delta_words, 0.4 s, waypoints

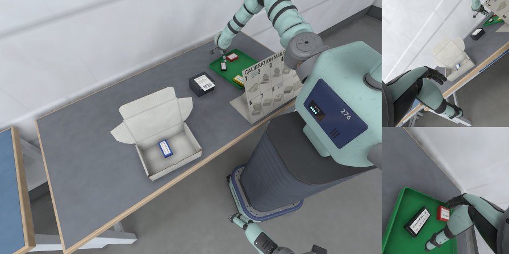R 181 745 1013, 28 96 0, -1 0 100, 81, tips 13 -10 103, 18 89 104, 3 89 105. L 121 579 30, -18 97 19, 66 26 -70, 68, tips 13 1 104, 17 -79 105, 3 -79 105. Base. Camera 842, -4 84 54, 100 5 0

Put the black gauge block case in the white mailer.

R left 2 down 42 away 1 tipaway 0 close 1t500501500i500500501m500501500 L near 1 cw 1 open 1t500500500i500499500m500499500 B500500500
